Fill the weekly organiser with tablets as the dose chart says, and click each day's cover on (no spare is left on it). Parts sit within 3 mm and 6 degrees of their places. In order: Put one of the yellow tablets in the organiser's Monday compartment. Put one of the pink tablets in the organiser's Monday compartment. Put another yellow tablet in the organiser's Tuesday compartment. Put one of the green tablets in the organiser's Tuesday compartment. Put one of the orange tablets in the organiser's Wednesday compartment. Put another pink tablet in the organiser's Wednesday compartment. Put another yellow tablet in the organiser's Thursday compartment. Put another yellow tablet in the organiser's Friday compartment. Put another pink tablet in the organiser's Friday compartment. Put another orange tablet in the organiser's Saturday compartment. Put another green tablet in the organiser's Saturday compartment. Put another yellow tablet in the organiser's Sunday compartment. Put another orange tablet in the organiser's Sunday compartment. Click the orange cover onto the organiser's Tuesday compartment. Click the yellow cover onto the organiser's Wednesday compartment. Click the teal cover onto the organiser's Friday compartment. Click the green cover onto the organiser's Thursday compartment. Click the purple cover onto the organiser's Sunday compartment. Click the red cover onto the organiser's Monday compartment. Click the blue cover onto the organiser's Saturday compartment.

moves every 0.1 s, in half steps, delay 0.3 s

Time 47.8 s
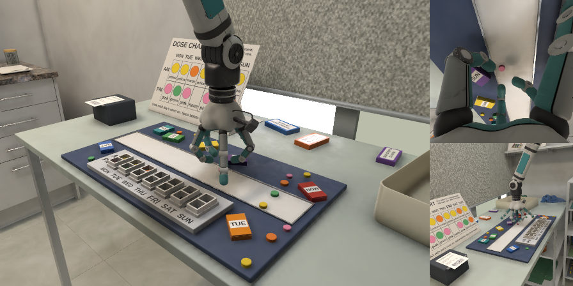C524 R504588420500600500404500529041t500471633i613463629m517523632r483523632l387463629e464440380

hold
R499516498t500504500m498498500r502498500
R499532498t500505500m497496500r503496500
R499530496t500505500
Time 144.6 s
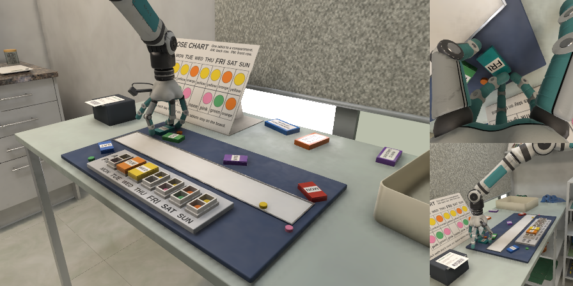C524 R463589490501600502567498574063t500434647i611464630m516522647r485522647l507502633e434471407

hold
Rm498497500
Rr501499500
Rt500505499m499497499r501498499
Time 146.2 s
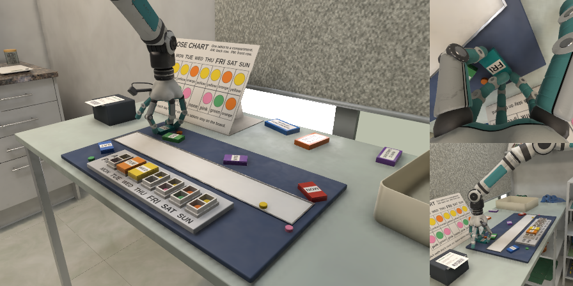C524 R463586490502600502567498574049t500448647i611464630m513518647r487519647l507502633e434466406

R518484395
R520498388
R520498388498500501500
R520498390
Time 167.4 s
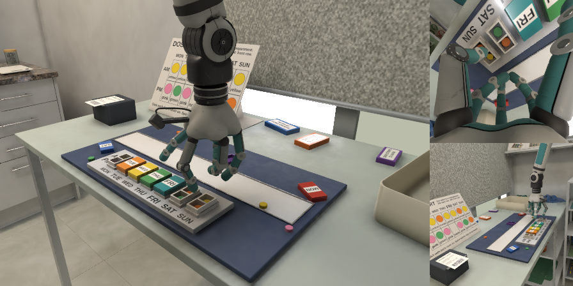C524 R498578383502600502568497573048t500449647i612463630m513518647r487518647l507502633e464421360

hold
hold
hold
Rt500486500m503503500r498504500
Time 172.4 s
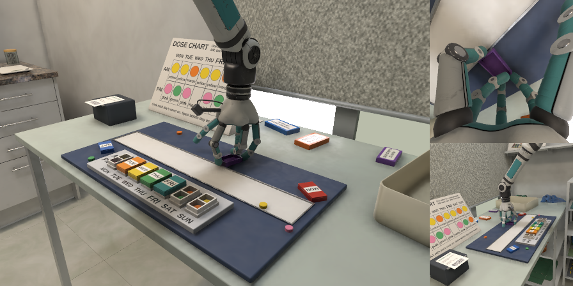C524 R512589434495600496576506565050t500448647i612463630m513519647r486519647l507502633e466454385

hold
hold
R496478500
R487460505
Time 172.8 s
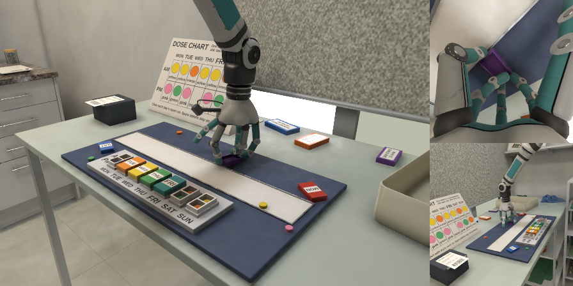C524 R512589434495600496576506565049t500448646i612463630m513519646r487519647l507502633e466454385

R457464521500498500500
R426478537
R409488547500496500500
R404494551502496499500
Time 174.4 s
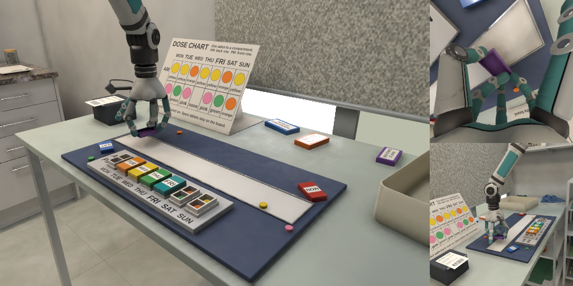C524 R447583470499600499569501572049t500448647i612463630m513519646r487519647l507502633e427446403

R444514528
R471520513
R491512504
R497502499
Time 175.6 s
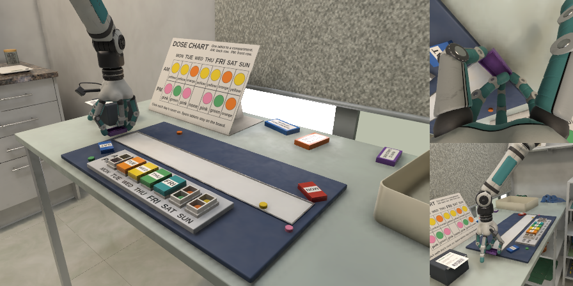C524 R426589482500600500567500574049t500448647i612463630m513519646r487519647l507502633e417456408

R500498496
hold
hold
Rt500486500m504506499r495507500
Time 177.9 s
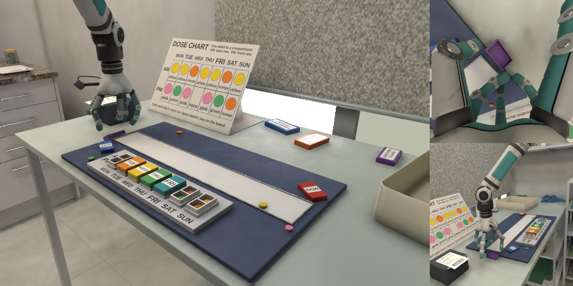C524 R426583482500600500567500574073t500434646i612463630m519527646r478528648l507502633e417451407

Rt500491501r505495501l510503488
Rt500479496m496494501r505494501l511503488
Rt500475491m495493499r505493499l509503488
Rt500476491l505502491
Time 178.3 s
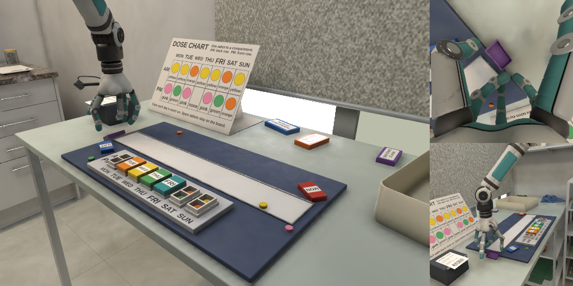C524 R426583482500600500567500574071t500427647i612463630m517523648r483523647l511504627e417451407

Rt500484494l503501493
Rt500491497l501501494
Rt500492497l501500494
Rt500492496l501500495
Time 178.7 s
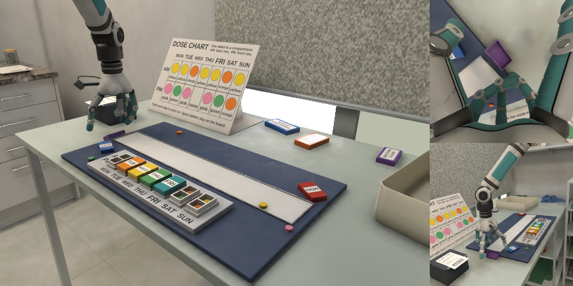C524 R426583482500600500567500574079t500400638i612463630m512517647r488517647l520506615e417451407

Rt500492496l501500494
Rt500493496l500500494
Rt500494496l500500495
R499496498500498500500t500494496l500500495
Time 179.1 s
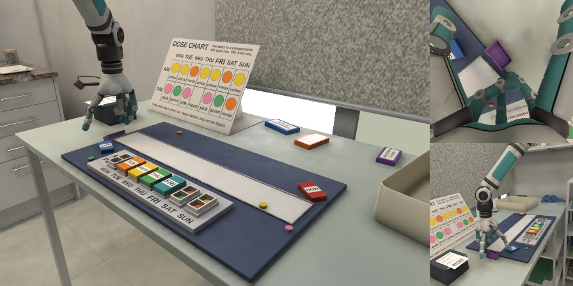C524 R426583482500600500567500574085t500390634i612463630m512517647r488516647l521507608e417451407

R495486498500488500500t500494496l500500495
R490476497500476500500t500494496l500500495
R489478500498454501500t500494494l500500495
R489488500496432501500t500496496l499500495
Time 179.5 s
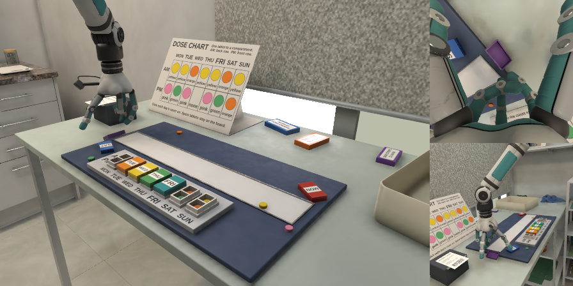C524 R426582482500600500564500577090t500382629i612463630m512517647r488516647l521507602e416450407

R489496500496422501500l499500495
R489498498496422501500t500498498l499500496
R489498498496422501500t500499499
R487498501497420499500
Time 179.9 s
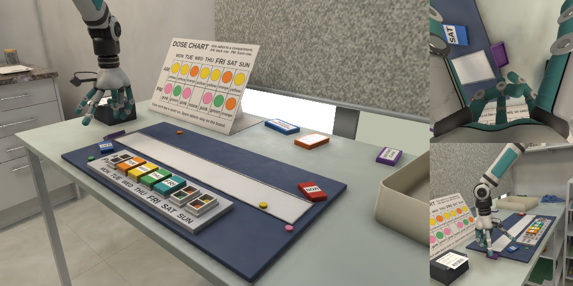C524 R423579483500600498523502597094t500376623i612463630m512517647r488516647l520507595e415450407

R489498500497420499500
R489500498496422500500
R489506500497428497500t500501501
R489514500499436496500
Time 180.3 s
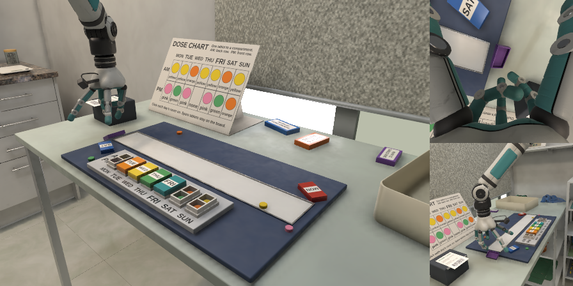C524 R421579483502600495463505593095t500375622i612463630m512517647r488516647l520507593e413451407

R490524497499460498500
R495530498
R499520498t500499499
hold
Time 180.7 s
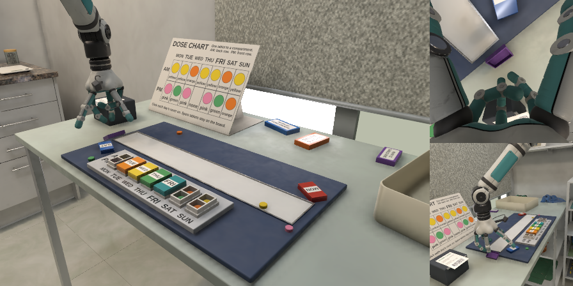C524 R419583483506600495426508567094t500376623i612463630m512517647r488516647l520507593e411454408

R499496496
hold
R499498498t500501501
R501506497
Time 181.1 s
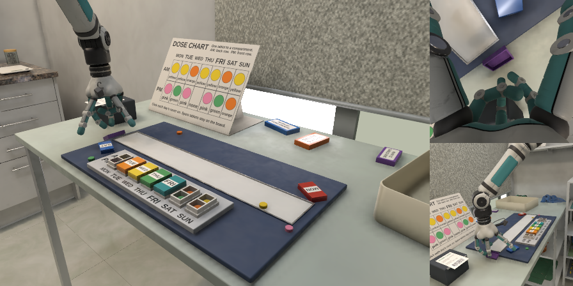C524 R418586483506600495426508567095t500375622i612463630m512517647r488516647l520507593e411456409

R500516496
R499520496
R499520496t500499499
R502516495
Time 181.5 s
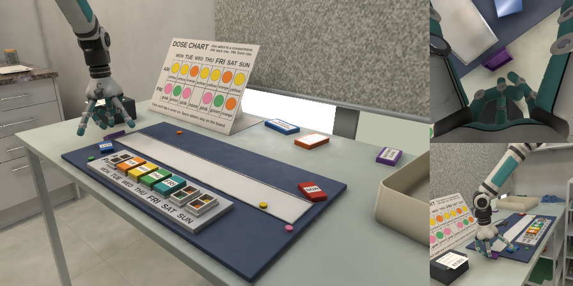C524 R418588483506600495426508567094t500376623i612463630m512517647r488516647l520507593e411458409

R508514493
R512508487
R515500484t500501501
R517496483
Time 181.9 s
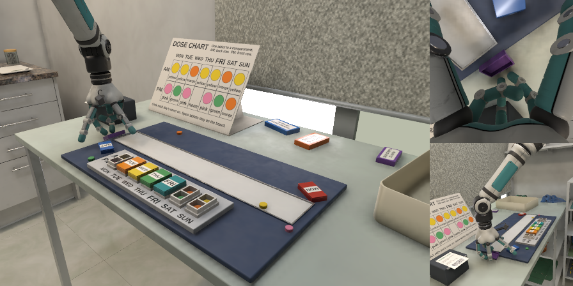C524 R419592483506600495426508567095t500375622i612463630m512517647r488516647l520507593e411461410

R516498481
R511496485
R507496491t500499499
R497494499
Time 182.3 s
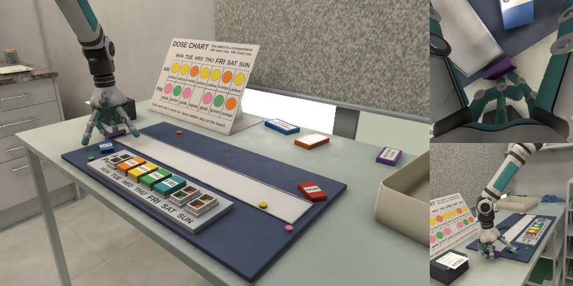C524 R422593480506600495426508567094t500376623i612463630m512517647r488516647l520507593e413459409

R489492506
R488486507
R493480503t500501501
R496474501
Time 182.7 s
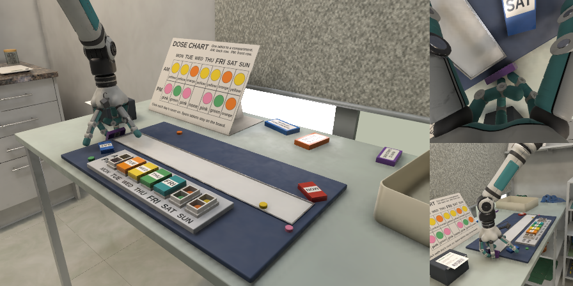C524 R422592480506600495426508567095t500375622i612463630m512517647r488516647l520507593e413458409

R499476498
R502476495
R506476493t500499499
R507478491
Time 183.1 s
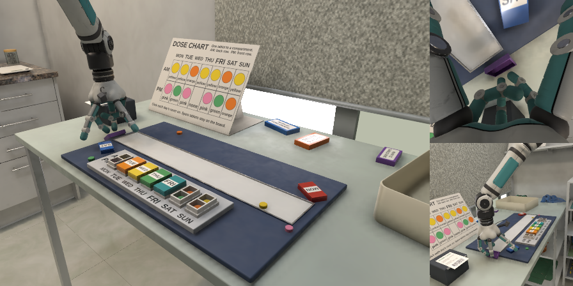C524 R421587481506600495426508567094t500376623i612463630m512517647r488516647l520507593e412455409

R508480488
R511488485
R515494484t500501501
R517498483
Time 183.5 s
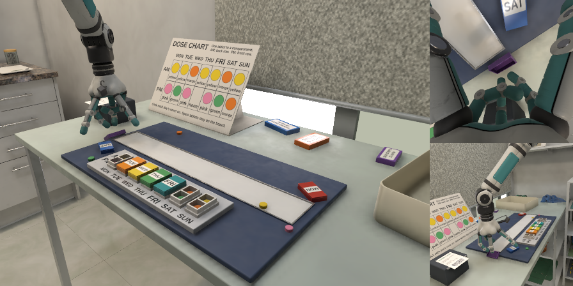C524 R423583479506600495426508567095t500375622i612463630m512517647r488516647l520507593e413451407

R517498483
R516500481
R516498481t500499499
R517498483
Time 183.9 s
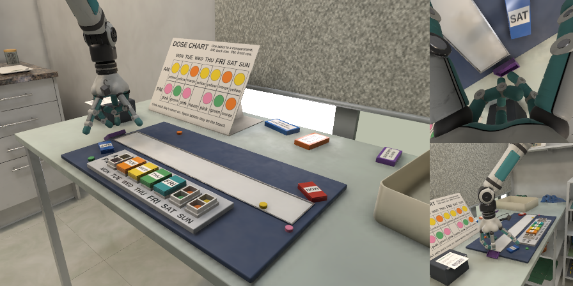C524 R426583476506600495426508567094t500376623i612463630m512517647r488516647l520507593e415449406

R517498483
R515502484t500500501
R513506484
R507512489t500501501
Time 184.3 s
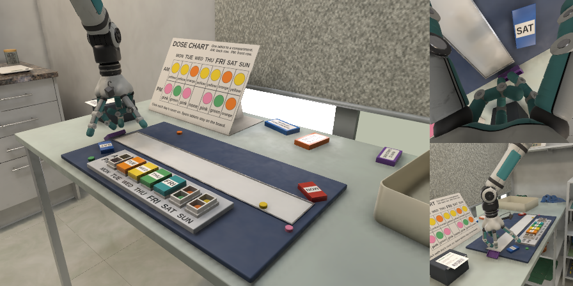C524 R430583473506600495426508567095t500375622i612463630m512517647r488516647l520507593e417447405

R500516496t500502501
R494514502t500501500
R490508508t500499499
R486502509
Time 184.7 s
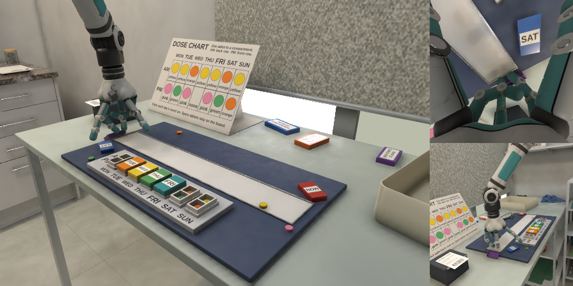C524 R432586471506600495426508567094t500376624i612463630m512517647r488516647l520507593e418448406

R485498510
R483496511
R483496513
R483496513
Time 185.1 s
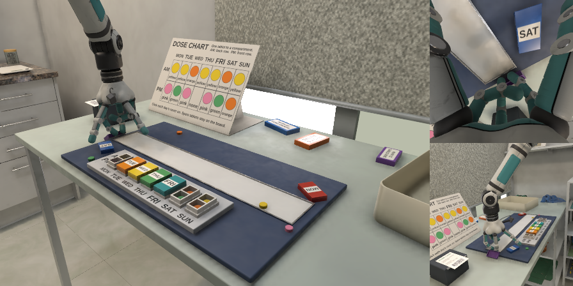C524 R429587474506600495426508567094t500376623i612463630m512516646r488516647l520507593e417450407

R483496511
R488490509
R493482505
R494476500
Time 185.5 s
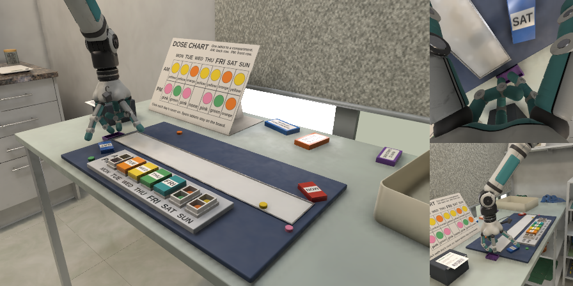C524 R425587477506600495426508567094t500375623i612463630m512516646r488516646l520507593e415452408

R496478500
R499486498
hold
hold
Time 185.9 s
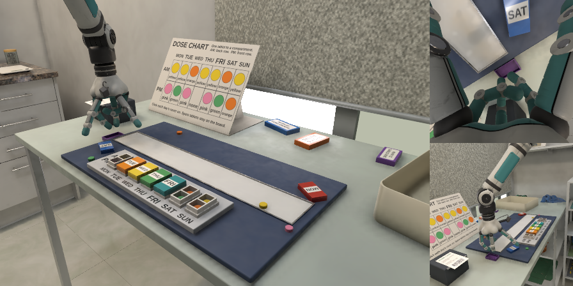C524 R424583478506600495426508567094t500375623i612463630m512516646r488516646l520507593e414450407

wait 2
Rt500523518m504505500r497505500l497499511
Rt500529521l495498513
Rt500526518l495498513
Rt500520509r498502500l496498510
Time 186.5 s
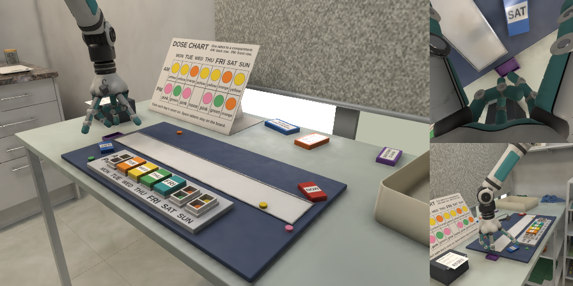C524 R424583478506600495426508567094t500376623i612463630m512516646r488516646l520507593e414450407

Rt500515505l498499508
Rt500512502l498500506
Rt500512501l499500506
Rt500512500l499500506
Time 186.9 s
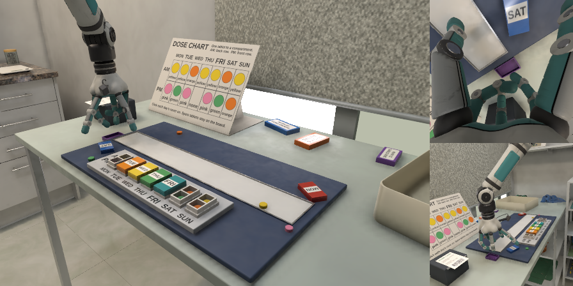C524 R424583478506600495426508567079t500409646i612463630m516521646r485521646l515505608e414450407

Rt500513500l499500505
Rt500511499l499499505
Rl498499505
Rl498499505
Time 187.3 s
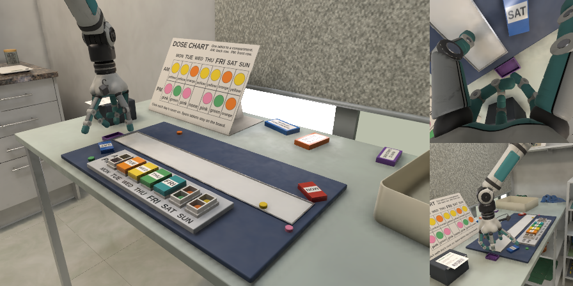C524 R424583478506600495426508567069t500425647i612463630m516521647r484521646l513504616e414450407

R499498498t500501500l498500505
R497510497497500497500l498500505
R496520495493500492500l498500505
R498524494492500490500l498499505
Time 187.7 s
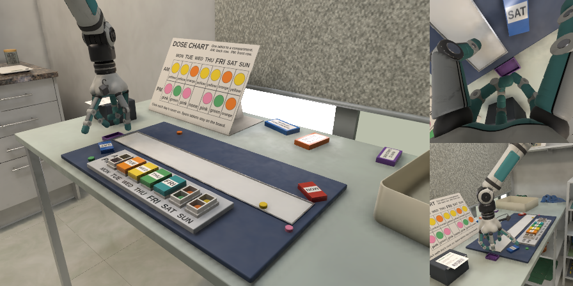C524 R424583478506600495426508567063t500434647i612463630m516521647r484521646l511504622e414450407

R499520496493500492500l498499505
R499518496496500495500l498499504
R499518498l498499504
R496514500
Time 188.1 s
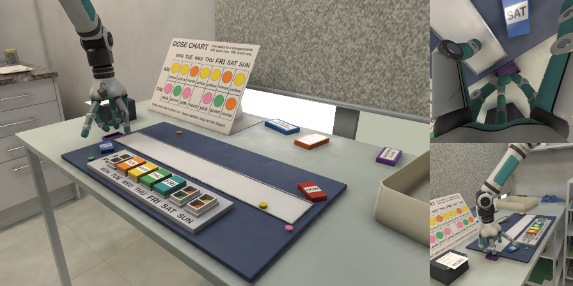C524 R424587478511599490427515566063t500435647i612463630m516521647r484521646l509503629e412457409

R491508505500500500500
R488502507
R488500507
R493494505
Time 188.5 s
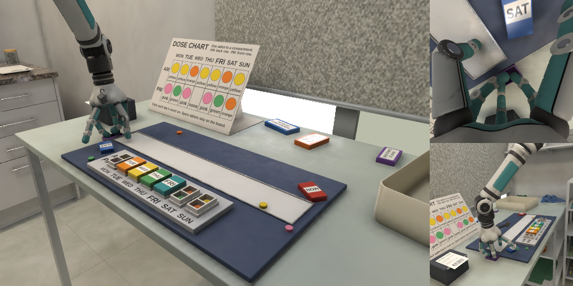C524 R423591478513599489427517566063t500435647i612463630m516521647r484521646l507502633e411461410

R499490498m500501501
R502480495
R504474494
R504470499500508500500
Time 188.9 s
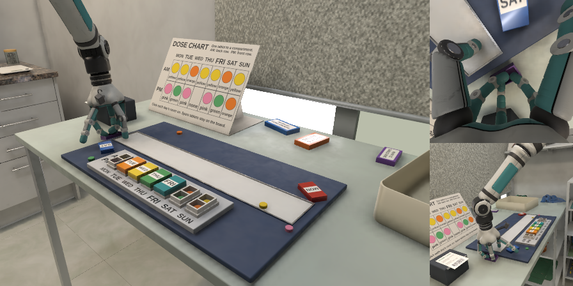C524 R421591480513599488427517566062t500435647i612463630m516521646r484521646l506502633e410461410

R501470504503520501500
R502478506505542502500
R501490504506564504500m500500499
R501494504508574505500
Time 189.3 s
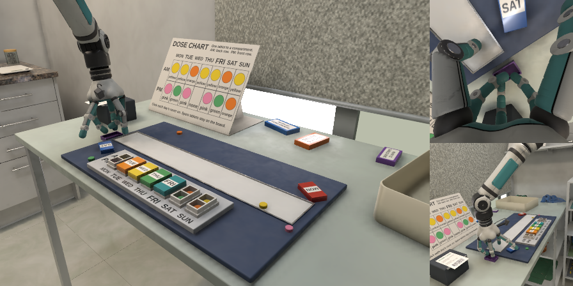C524 R422586480512599488430517569063t500435647i612463630m516522647r484521646l506502633e411457409

R501494504508574505500
R503496503510574503500
R502498506509574501500
R500498506509574501500
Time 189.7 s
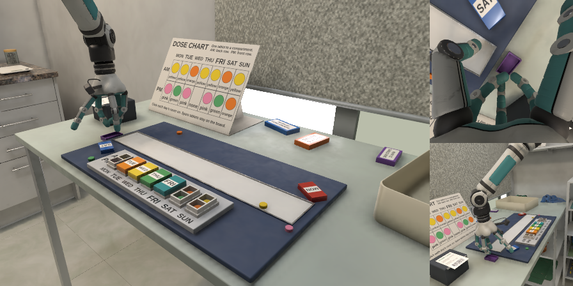C524 R422584482504599490470511595063t500435647i612463630m516522646r484521646l506502633e414457409

R500498506510574498500
R502498506509574496500
R501500504509570496500
R500510504506548498500
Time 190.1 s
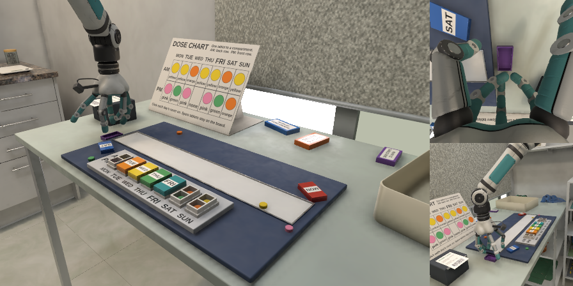C524 R422584484499600496527504596063t500435647i612463630m516522646r484521646l506502633e415455408

R500514504504526499500
R501510502
R500502500500502500500
hold
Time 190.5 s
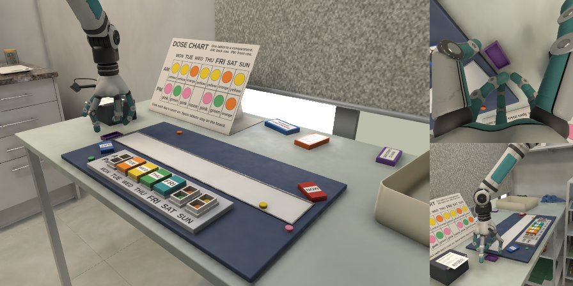C524 R422586486501600501565499576063t500435647i612463630m516522646r484521646l506502633e415456408

hold
hold
R500514496
R500530496
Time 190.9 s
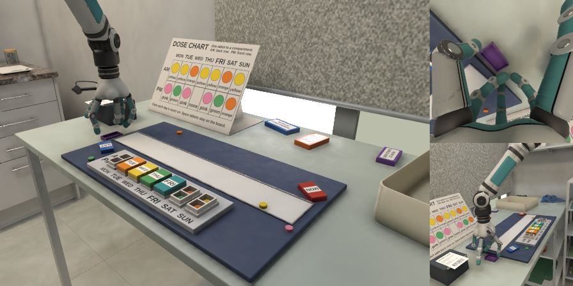C524 R422587486501600501567499574063t500435647i612463630m516522646r484521646l506502633e415456409

R499530498
R499518498
R499508496
hold
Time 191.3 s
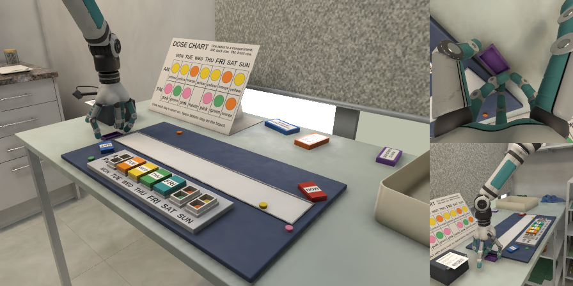C524 R422592486501600501567499574063t500435647i612463630m516522646r484521646l506502633e415461409

hold
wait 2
Rt500514500m497496500r503497500
hold
hold
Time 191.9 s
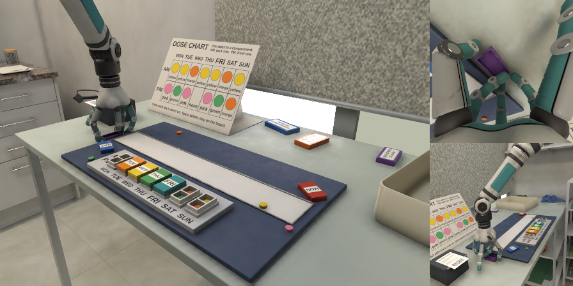C524 R422593486501600501567499574063t500435647i612463630m516522646r484521646l506502633e415462410

Rt500504500r501499500
Rt500506499m499498500r501498500
Rt500508499m498497500
Rt500509499m498496500r501496500
Rt500510499m498495499
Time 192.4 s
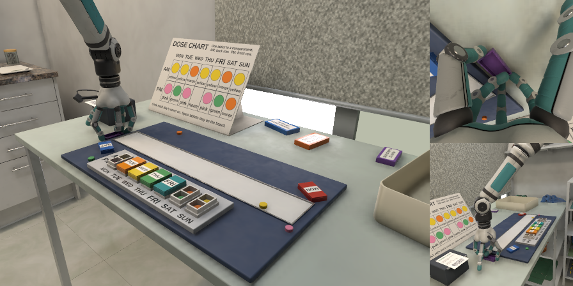C524 R422593486501600501567499574051t500446647i612463630m514519647r487519647l506502633e415462410

Rt500510499m498494497r502494498
Rt500511499m498493496r502493497
R501500497
hold
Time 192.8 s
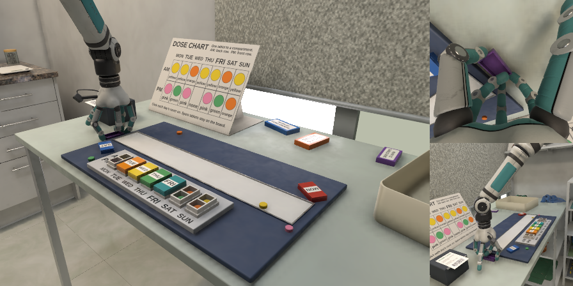C524 R422593486501600501567498574050t500449647i612463630m513519648r487519648l506502633e415461410

R500496496
R500486496
R500476496t500501499m500499500r500499499
R502470495m500498499r500498498
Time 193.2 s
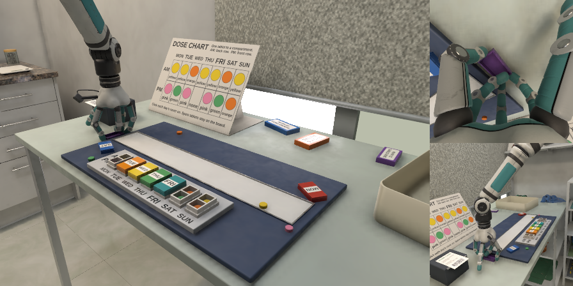C524 R422593486501600501567499574049t500449647i612463630m513519647r487519647l506502633e415461410

R506474487t500502498m500497499
R513484482498500501500t500504498m499496498r500497497
R517496477t500506498m499495498r501496498
R514506480t500508499m499495498
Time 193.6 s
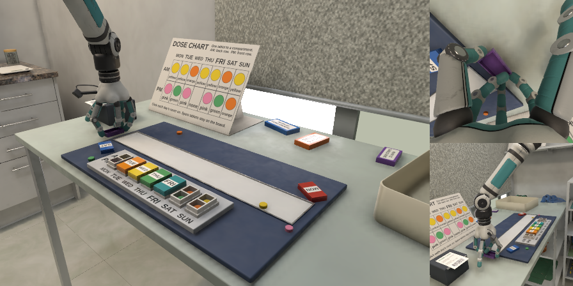C524 R423588485501600502567498574050t500447647i612463630m513519647r487519646l506502633e415456409

R508512486
R503508492
hold
hold
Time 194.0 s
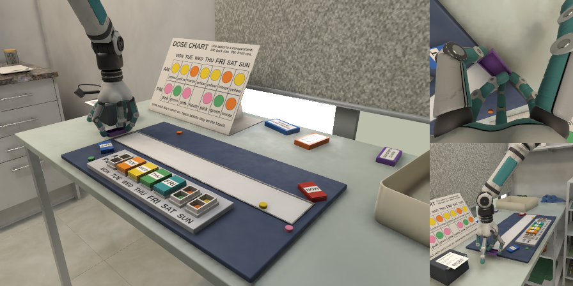C524 R426590481500600500567499574049t500448646i612463630m513519647r487519646l506502633e417455408

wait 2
R499498498t500481499m504506499r496506499
Rt500472498
Rt500472497m504506499r496506499
Rt500493500m504506501r495507501
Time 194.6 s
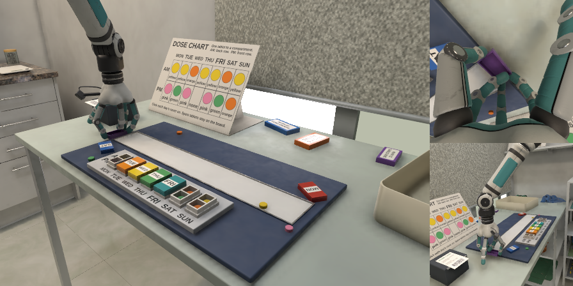C524 R426590481500600500567499574052t500445646i612463630m514519646r486519645l506502633e417456408

Rt500509502m503503501r497504502
Rt500513502
Rt500509501m500500501r497502503
Rt500505500r496502503
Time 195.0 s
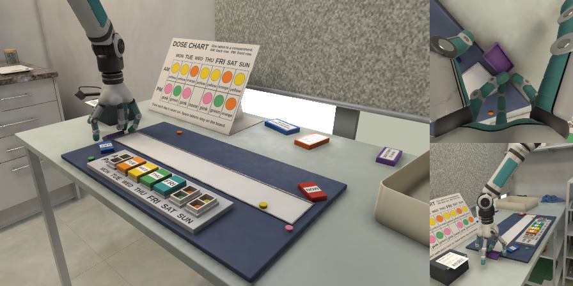C524 R426590481500600500567499574076t500425645i612463630m519526646r482526645l506502633e417456408

Rr495503503
Rr494504503
Rr493505502
Rr492506502
R500496496r491507501
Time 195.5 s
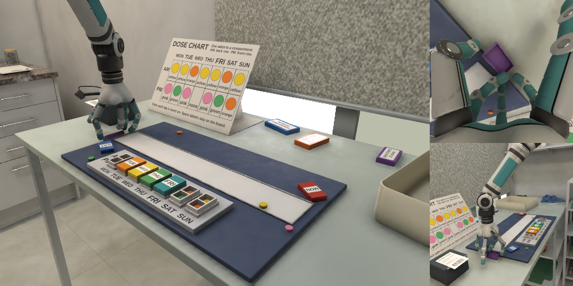C524 R426589482501600501567499574070t500435646i612463630m519526647r482525647l506502633e417455408

R500474496r491507501
R502452495
R500460496r501499500
Rr506496499
Rr507495499
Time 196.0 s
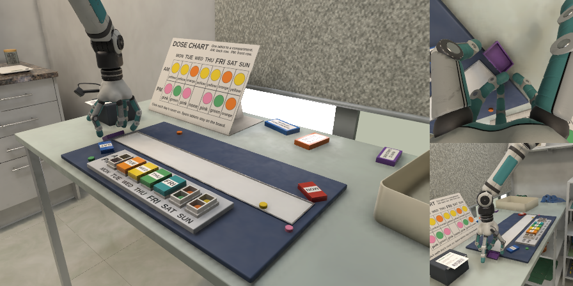C524 R426584481501600501567499574076t500435646i612463630m519526647r474532648l506502633e417451407

hold
Rt500492501m496494501r506493500l505502493
Rt500493501r504494501l511504488
Rt500480496m495493500r504494501l511504488
